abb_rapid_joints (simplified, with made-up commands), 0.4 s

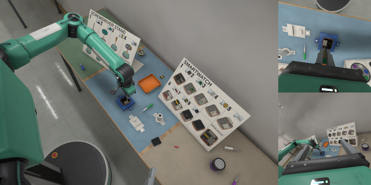R joints 25 41 33 120 -81 89 4, 492 -386 484, 62 76 -21, 67 -65 -37, 110. L joints 77 34 -95 102 -104 80 -97, 551 124 96, 1 0 -100, -24 97 0, 11. Torso joints 735. Base. Camera 389 -402 1021, 21 48 -85, 92 -40 1
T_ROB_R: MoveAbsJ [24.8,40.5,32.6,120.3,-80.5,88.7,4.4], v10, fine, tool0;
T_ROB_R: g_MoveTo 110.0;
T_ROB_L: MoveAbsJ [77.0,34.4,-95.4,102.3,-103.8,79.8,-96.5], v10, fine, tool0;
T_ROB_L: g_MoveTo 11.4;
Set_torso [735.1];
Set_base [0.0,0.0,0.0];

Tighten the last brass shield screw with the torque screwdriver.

T_ROB_R: MoveAbsJ [24.8,40.5,32.5,120.3,-80.6,88.7,4.5], v10, fine, tool0;
T_ROB_L: MoveAbsJ [79.4,34.1,-98.9,102.2,-102.3,77.3,-151.3], v40, fine, tool0;
T_ROB_L: g_MoveTo 6.5;
Set_base [0.0,0.1,0.0];
